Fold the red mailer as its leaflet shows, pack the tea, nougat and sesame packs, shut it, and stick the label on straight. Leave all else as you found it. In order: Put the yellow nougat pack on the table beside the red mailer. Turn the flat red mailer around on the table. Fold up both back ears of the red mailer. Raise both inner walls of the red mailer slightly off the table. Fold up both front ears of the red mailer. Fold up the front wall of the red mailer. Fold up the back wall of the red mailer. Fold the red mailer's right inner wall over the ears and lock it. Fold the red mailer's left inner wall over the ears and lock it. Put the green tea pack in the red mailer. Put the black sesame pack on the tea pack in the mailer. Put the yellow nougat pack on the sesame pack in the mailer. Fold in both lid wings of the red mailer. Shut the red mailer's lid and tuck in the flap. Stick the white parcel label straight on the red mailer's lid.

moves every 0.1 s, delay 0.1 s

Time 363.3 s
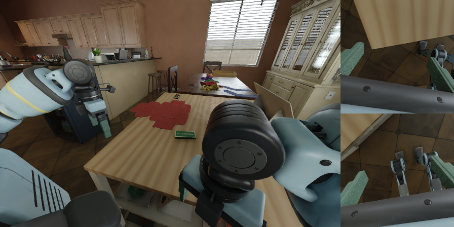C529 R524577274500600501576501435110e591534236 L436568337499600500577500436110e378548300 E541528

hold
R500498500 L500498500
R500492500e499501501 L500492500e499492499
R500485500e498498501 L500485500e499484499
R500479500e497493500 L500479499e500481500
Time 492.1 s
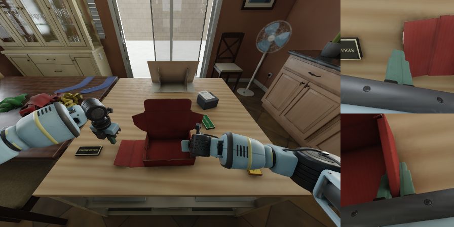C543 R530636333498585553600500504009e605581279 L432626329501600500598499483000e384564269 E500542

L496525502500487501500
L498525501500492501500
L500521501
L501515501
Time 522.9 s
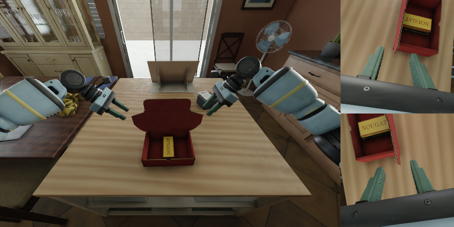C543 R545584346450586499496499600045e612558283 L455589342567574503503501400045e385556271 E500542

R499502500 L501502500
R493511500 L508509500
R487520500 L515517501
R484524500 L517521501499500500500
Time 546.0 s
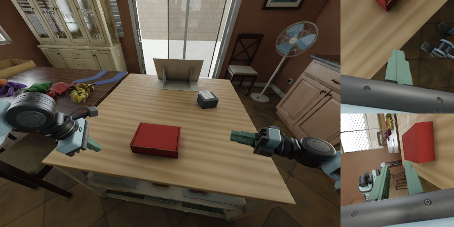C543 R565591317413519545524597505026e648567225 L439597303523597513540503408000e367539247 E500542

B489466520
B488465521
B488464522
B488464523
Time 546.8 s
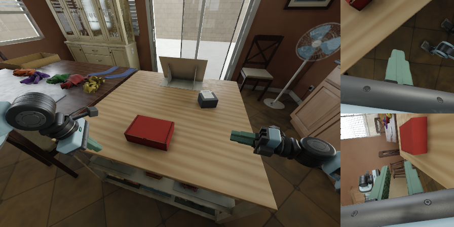C543 R565591317413519545524597505026e646567224 L439597303523597513540503408000e365539249 E500542

B487460524
B487460525
B487460525
B487459525
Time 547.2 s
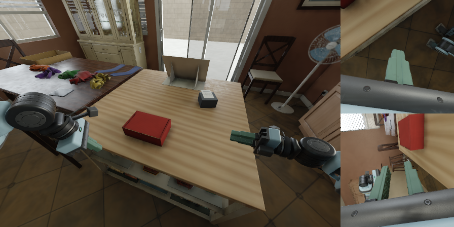C543 R565591317413519545524597505026e646567224 L439597303523597513540503408000e365539249 E500542

B487459525
B486459525
B486458526
B487459525
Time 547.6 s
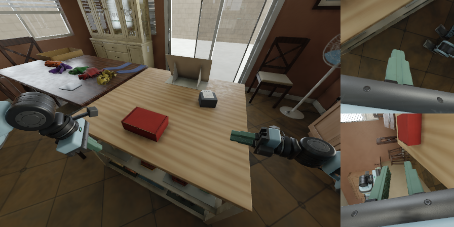C543 R565591317413519545524597505026e646567224 L439597303523597513540503408000e365539249 E500542

B487459525
B487459525
B487460525
B487460525
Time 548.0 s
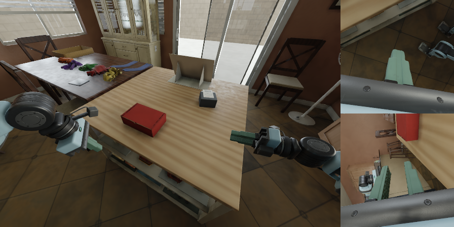C543 R565591317413519545524597505026e648567225 L439597303523597513540503408000e367539247 E500542

B487461524
B487461524
B487462523
B488463523
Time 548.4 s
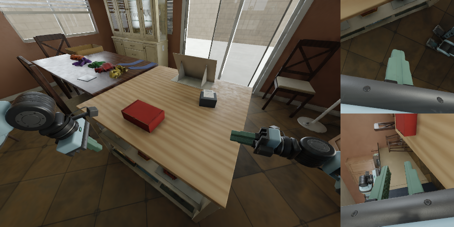C543 R565591317413519545524597505026e646567224 L438597303523597513540503408000e365539249 E500542

B488464522
B488464522
B488465522
B489466521
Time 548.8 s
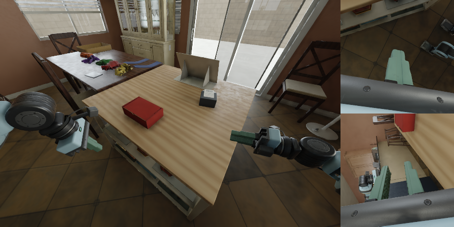C543 R565591317413519545524597505026e648567225 L438597303523597513540503408000e367539247 E500542

B490467520
B490469519
B490470518
B490472517
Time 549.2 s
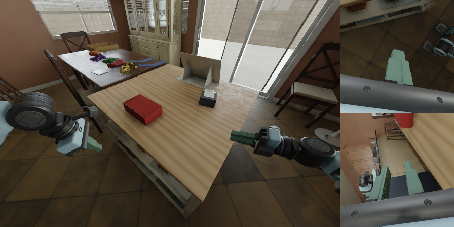C543 R565591317413519545524597505026e648567225 L438597303523597513540503408000e367539246 E500542

L500500500 B491473517
B491474516
B492475515
B492477514
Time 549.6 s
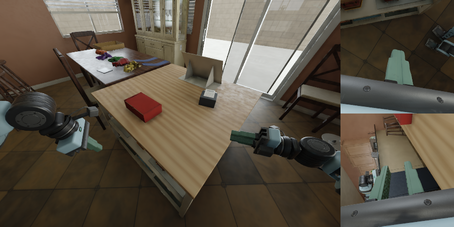C543 R565591317413519545524597505026e647567224 L439597303523597513540503408000e366539248 E500542

B493479513
B493481512
B494482511
B495484510
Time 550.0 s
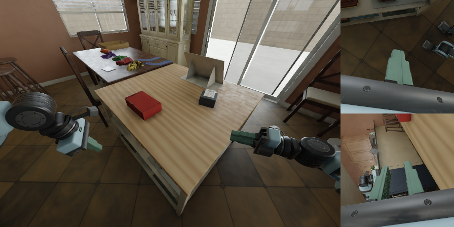C543 R565591317413519545524597505026e648567225 L439597303523597513540503408000e367539247 E500542

B495485509
B495487508
B496489507
B497491506
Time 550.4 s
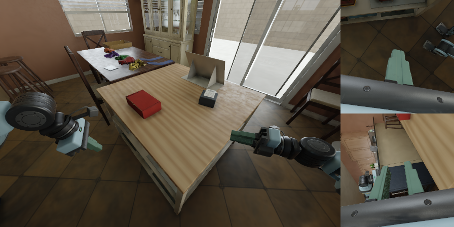C543 R565591317413519545524597505026e648567225 L439597303523597513540503408000e366539247 E500542

B498493505
B498495503
B499496502
hold
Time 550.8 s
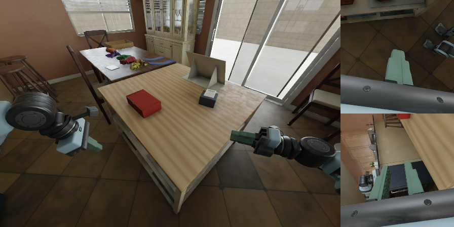C543 R565591317413519545524597505026e648567225 L439597303523597513540503408000e367539247 E500542

hold
B500498501
B500496503
B501494504
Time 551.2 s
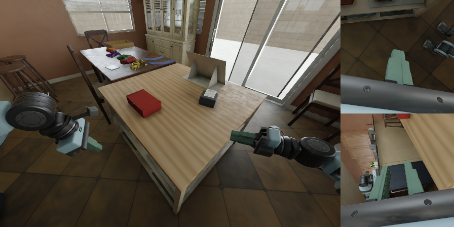C543 R565591317413519545524597505026e648567224 L439597303523597513540503408000e367539247 E500542

B501492505
B501490507
B502488508
B502486509
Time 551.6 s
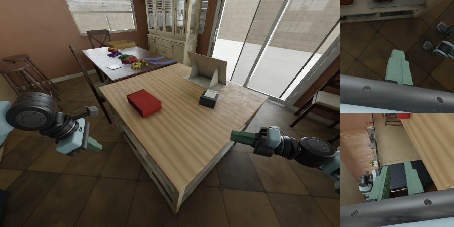C543 R565591317413519545524597505026e648567225 L439597303523597513540503408000e367539247 E500542

B502484510
B503483512
B503481513
B503480514
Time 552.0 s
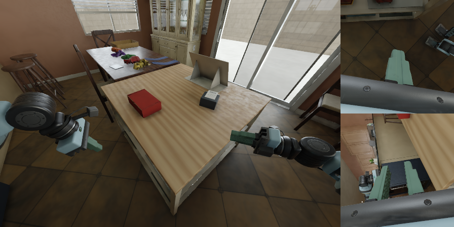C543 R565591317413519545524597505026e648567225 L439597303523597513540503408000e367539247 E500542

B503478515
B504476516
B504475517
B504473518
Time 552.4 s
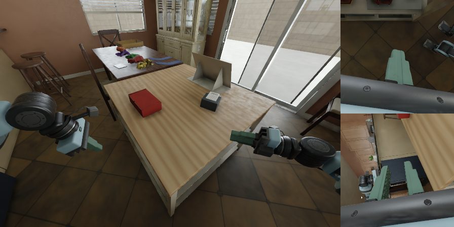C543 R565591317413519545524597505026e647567224 L439597303523597513540503408000e366539247 E500542

B504472519
B505470520
B505469521
B505468521
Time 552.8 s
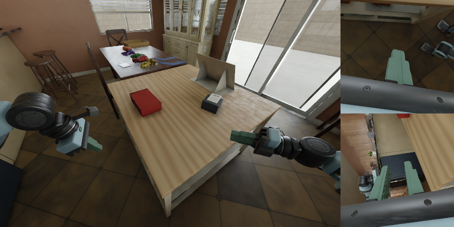C543 R565591317413519545524597505026e647567224 L439597303523597513540503408000e366539248 E500542

B505467522
B505466523
B506464524
B506463524
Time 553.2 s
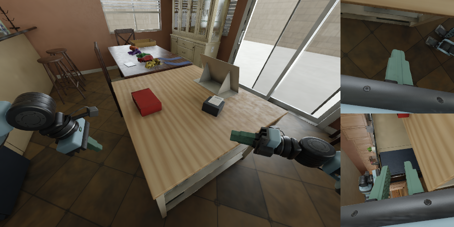C543 R565591317413519545524597505026e648567225 L439597303523597513540503408000e367539247 E500542

B506462525
B506462526
B506462526
B506461526
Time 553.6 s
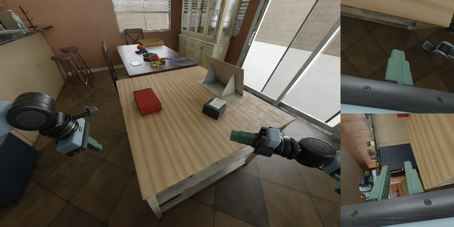C543 R565591317413519545524597505026e646567223 L439597303523597513540503408000e365539248 E500542

B507461526
B507460527
B507460527
B506460527
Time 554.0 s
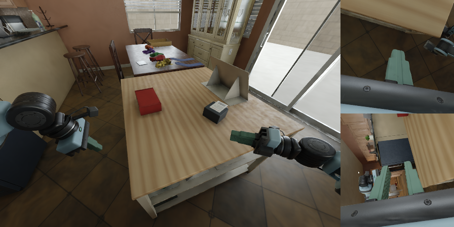C543 R565591317413519545524597505026e646567223 L439597303523597513540503408000e365539248 E500542

B506460527
B507459528
B507459528
B506460527
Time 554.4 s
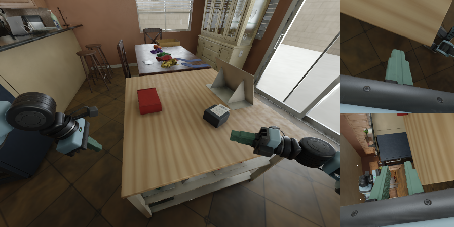C543 R565591317413519545524597505026e646567223 L439597303523597513540503408000e365539248 E500542

B506460526
B507460527
B507460527
B506461526
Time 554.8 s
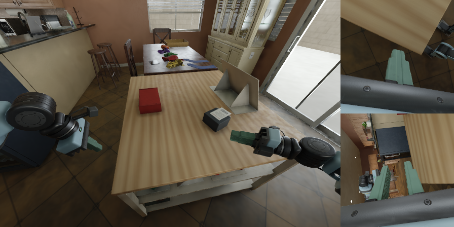C543 R565591317413519545524597505026e646567223 L439597303523597513540503408000e365539248 E500542

B506461526
B506462526
B506463525
B506464524
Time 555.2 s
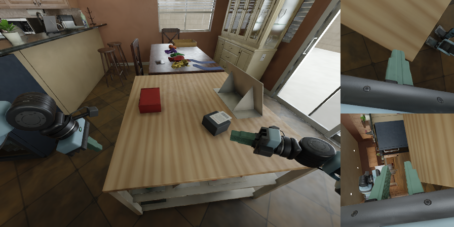C543 R565591317413519545524597505026e646567223 L439597303523597513540503408000e365539248 E500542

B506465523
B505466523
B505467523
B505468522
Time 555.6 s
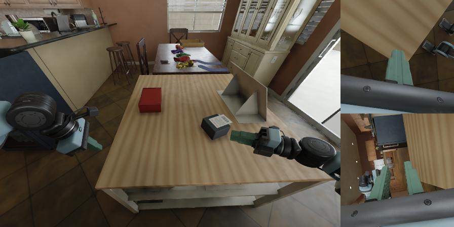C543 R565591317413519545524597505026e648567225 L439597303523597513540503408000e367539247 E500542

B505469521
B505470520
B505471519
B504473518
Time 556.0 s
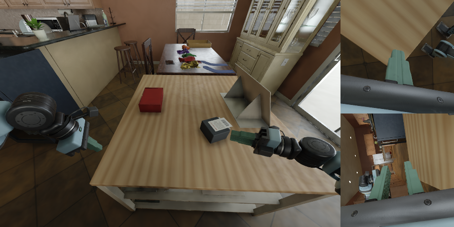C543 R565591317413519545524597505026e647567224 L439597303523597513540503408000e366539247 E500542

B504475517
B503477516
B503478515
B503479514
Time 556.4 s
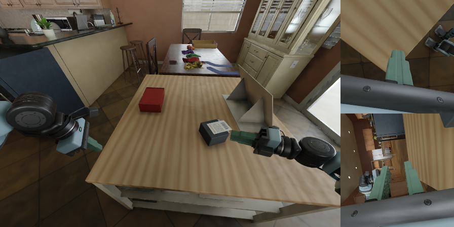C543 R565591317413519545524597505026e648567225 L439597303523597513540503408000e367539247 E500542

B503481512
B503483511
B502484511
B502486510
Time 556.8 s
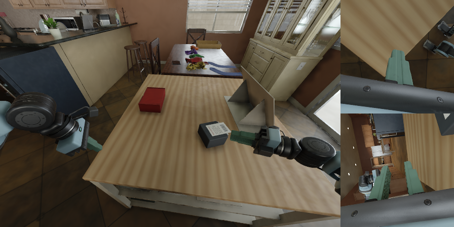C543 R565591317413519545524597505026e648567225 L439597303523597513540503408000e367539247 E500542

B502488508
B502490506
B501492505
B500494504
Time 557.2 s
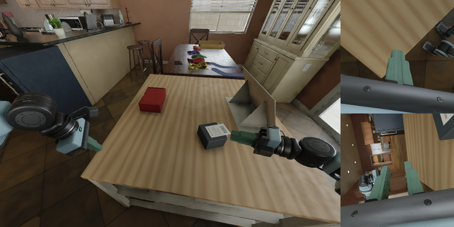C543 R565591317413519545524597505026e648567224 L439597303523597513540503408000e366539247 E500542

B500496503
hold
hold
hold
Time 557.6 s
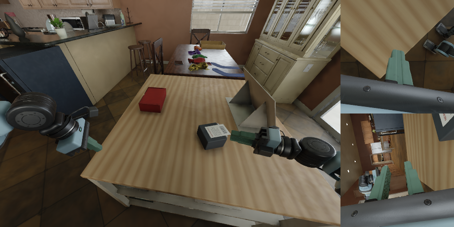C543 R565591317413519545524597505026e648567225 L439597303523597513540503408000e367539247 E500542

hold
hold
hold
hold
R508505505
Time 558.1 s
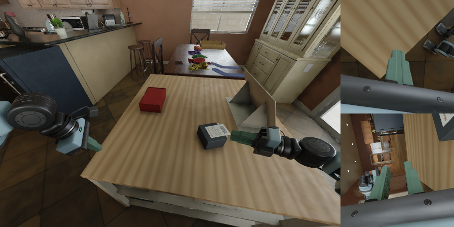C543 R565591317413519545524597505026e648567225 L439597303523597513540503408000e367539247 E500542

R517511511e495516500
R525516517e491526501
R530519520e488530504
R531520521e487529507
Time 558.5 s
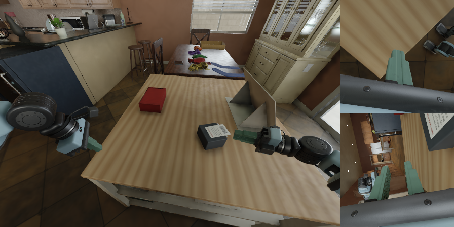C543 R575597324413519545524597505026e645577226 L439597303523597513540503408000e367539247 E500542

R531521521
R529521523
R527522525
R521524528500500500500
